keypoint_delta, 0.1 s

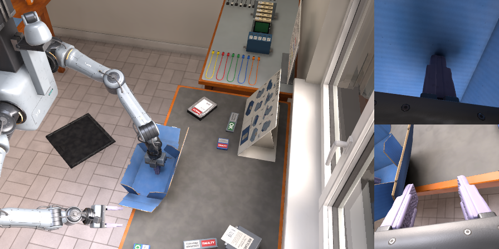R -296 1503 806, 84 49 25, 0 45 -89, 60. L -144 1543 1077, 5 100 -6, 97 -7 -24, 0. Base. Camera 2310, 0 74 67, 100 0 0

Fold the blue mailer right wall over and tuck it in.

R525498491494517481491497539 L502453505536498489459503509 B500500500
